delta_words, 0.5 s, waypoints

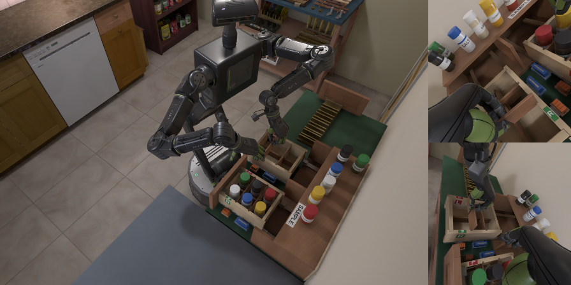R 124 949 657, 0 100 1, 98 0 22, 96, tips 15 -12 123, 21 106 124, 4 106 125, -13 107 122, -28 104 102. L 269 1048 810, -9 99 8, -70 -12 70, 0, tips 17 -41 124, 21 -57 123, 5 -55 120, -10 -40 66, -21 -39 60. Base. Camera 1213, 0 79 61, 100 1 0

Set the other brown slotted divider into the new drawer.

R right 0 L right 2 down 8 away 3 tipnear 2 tipleft 2 close 1t501482493i500508496m500507496r500500500l500500500
